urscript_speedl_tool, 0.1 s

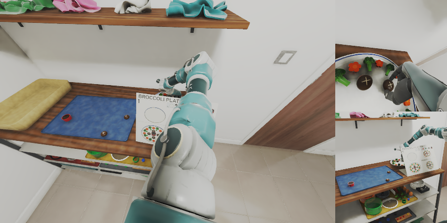R 53 617 677, 0 100 0, 79 0 61, 18, tips 14 24 124, 15 68 125, 6 45 63, -10 43 56, -22 42 51. Base. Head -76 48. Camera 641, 0 75 67, 100 0 0

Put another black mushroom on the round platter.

speedl(in_tool([0.000, 0.000, 0.000, 0.00, 0.00, 0.00]), a=5)
rq_move(210)
set_thumb([0.000, -0.040, 0.000])
set_index([0.000, 0.031, 0.001])
set_middle([0.000, 0.000, 0.000])
set_ring([0.000, 0.000, 0.000])
set_little([0.000, 0.000, 0.000])
set_base([0.000, 0.000, 0.00])
set_head([0.00, 0.00])
